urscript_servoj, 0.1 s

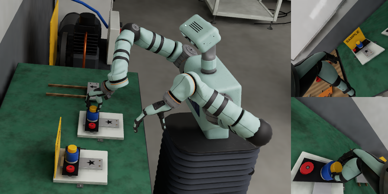R joints 124 34 -103 93 -130 104 -89, 556 -37 92, 0 0 -100, 77 -64 0, 26, tips 13 20 104, 18 60 105, 3 58 105. L joints 106 115 -62 114 131 -95 57, 437 400 291, 0 0 -100, -100 0 0, 81, tips 13 10 103, 18 -89 104, 3 -90 105. Torso joints 172. Base. Camera 844 1564 1121, -27 -82 -50, -96 23 13
servoj([2.1721, 0.5896, -1.7891, 1.6161, -2.2668, 1.8086, -1.5619]) # right
rq_move(172) # right
set_thumb([0.013, 0.020, 0.104]) # right
set_index([0.018, 0.060, 0.105]) # right
set_middle([0.003, 0.058, 0.105]) # right
servoj([1.8520, 2.0136, -1.0746, 1.9827, 2.2896, -1.6602, 0.9929]) # left
rq_move(0) # left
set_thumb([0.013, 0.010, 0.103]) # left
set_index([0.018, -0.089, 0.104]) # left
set_middle([0.003, -0.090, 0.105]) # left
set_torso([0.172])
set_base([0.000, 0.000, 0.0000])

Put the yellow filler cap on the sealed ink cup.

servoj([2.1707, 0.5888, -1.7892, 1.6156, -2.2663, 1.8082, -1.5619]) # right
rq_move(166) # right
set_thumb([0.013, 0.019, 0.104]) # right
set_index([0.018, 0.062, 0.105]) # right
set_middle([0.003, 0.059, 0.105]) # right
